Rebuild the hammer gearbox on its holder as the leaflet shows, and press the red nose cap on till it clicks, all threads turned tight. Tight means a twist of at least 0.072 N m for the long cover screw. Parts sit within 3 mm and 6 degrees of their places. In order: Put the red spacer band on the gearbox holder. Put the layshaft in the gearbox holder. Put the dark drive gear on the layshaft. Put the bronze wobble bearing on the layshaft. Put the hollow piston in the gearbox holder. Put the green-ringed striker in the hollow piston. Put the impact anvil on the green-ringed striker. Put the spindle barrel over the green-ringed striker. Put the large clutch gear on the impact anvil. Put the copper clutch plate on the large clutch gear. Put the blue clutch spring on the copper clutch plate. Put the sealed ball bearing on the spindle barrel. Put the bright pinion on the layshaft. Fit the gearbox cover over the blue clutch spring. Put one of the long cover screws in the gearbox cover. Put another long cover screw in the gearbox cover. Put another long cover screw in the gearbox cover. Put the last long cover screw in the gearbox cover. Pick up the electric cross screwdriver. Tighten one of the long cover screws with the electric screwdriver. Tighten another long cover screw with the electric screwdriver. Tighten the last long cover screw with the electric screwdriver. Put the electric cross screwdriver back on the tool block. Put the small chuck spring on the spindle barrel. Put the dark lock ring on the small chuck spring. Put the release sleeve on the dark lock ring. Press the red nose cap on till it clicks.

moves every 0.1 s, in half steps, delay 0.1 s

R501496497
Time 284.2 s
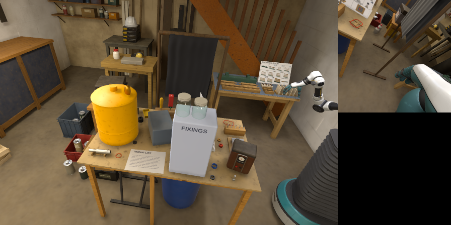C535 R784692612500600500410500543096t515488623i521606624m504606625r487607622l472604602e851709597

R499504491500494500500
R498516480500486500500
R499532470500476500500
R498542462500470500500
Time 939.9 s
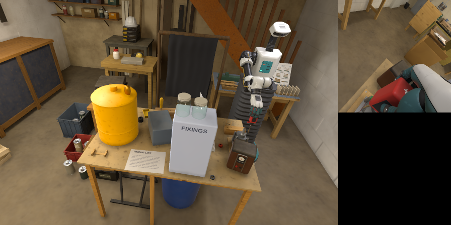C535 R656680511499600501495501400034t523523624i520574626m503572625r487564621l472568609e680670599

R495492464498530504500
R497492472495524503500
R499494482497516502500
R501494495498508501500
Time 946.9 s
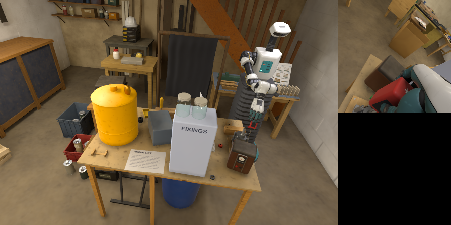C535 R654684502496600500470499405034t523523624i519574626m503571625r488565622l472568609e683664596

hold
Rt500537486r500499499
hold
hold
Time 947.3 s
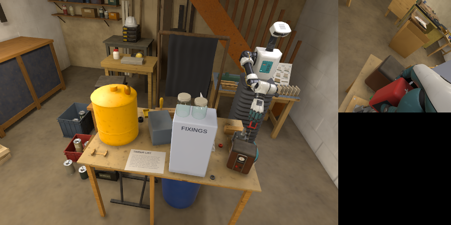C535 R654684502496600500470499405034t522523624i519574626m503572625r488565622l472568609e683664596

Rr500497499
hold
Rt503538485
Rt506539485r500499500
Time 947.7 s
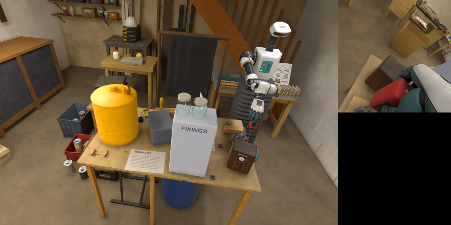C535 R655684502496600500471499404035t519522624i520573625m504572625r487563621l472568609e683664596

Rt508539484r500501500
hold
hold
Rt511539484i499476493r500498500
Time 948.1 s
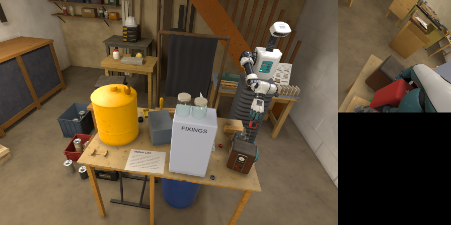C535 R655684502496600500471499404036t517522624i521573625m504573625r487564621l472568609e683664596

R501504502
R501498502500502500500t514539483m500483494
R501494502500498500500t515540483r500502501
R501494502500490500500r500504501
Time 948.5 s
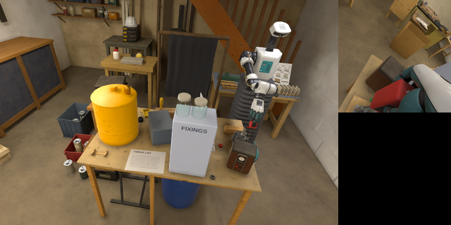C535 R655684502496600500472499404036t515522624i521572625m505574625r487562621l472568609e682664596

R502492503500480500500
R504492502500474500500t508539484m500486495r500501500
R504490502498474501500m500488496r500497499
R504486502498482501500t501537485
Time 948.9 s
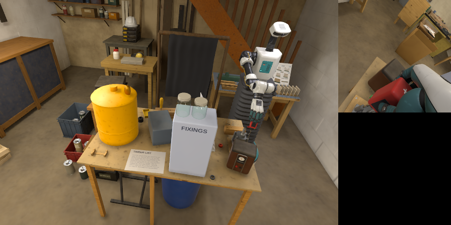C535 R654684502496600500486499401033t528523624i519573625m504569624r487566622l472568609e680664596

R505482501500490500500
R504474502t497536486i501474492m501490496r500501500
R504468502
R503480505t493535486
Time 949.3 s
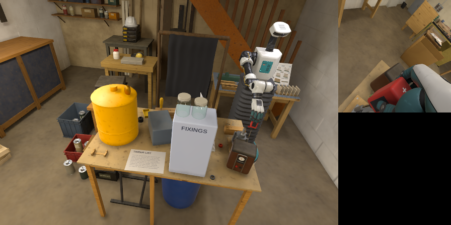C535 R654682501496600499496499400031t533524623i519573625m504568624r487563621l472568609e679663596

Rm500491496r500499500
hold
Rt492536486
R503494501
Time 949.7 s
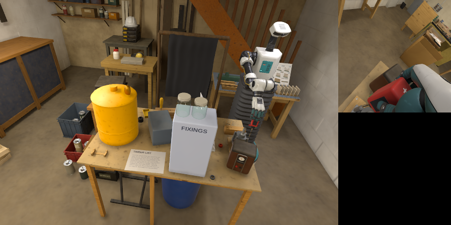C535 R654680502496600499495499400032t531524624i519573625m503568624r487563621l472568609e679662596

R499476503500502500500r500502500
R496454505500504500500
R491424505498508501500
R487406505498512501500t493536486r501497499
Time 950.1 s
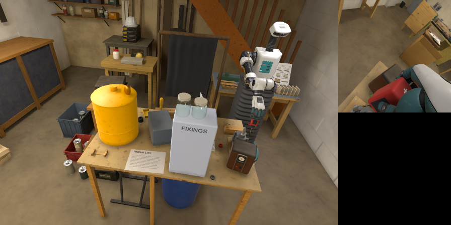C535 R654676502496600500494500400032t529524624i519573625m503569624r487564621l472568609e678660595

R469406507500514500500
R449422512500514500500
R435466513500514500500
R432518515500514500500
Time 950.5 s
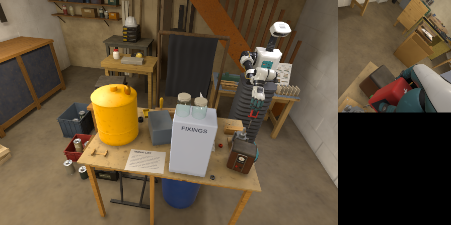C535 R647659503496600500485499401033t526523624i519573625m503570625r488562620l472568609e674649593

R448562510500514500500
R469584507500514500500
R487580505501512502500
R493560504501508502500t495537485m502488495
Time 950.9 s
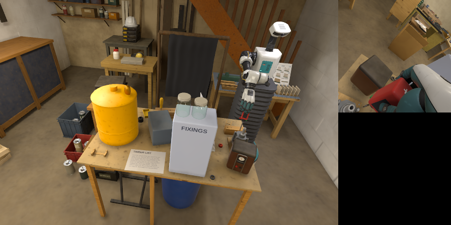C535 R635670504496600500475499403033t526523624i519573625m503570625r488562620l472568609e670654595

R498532504500504500500
hold
R502496503498502501500
hold
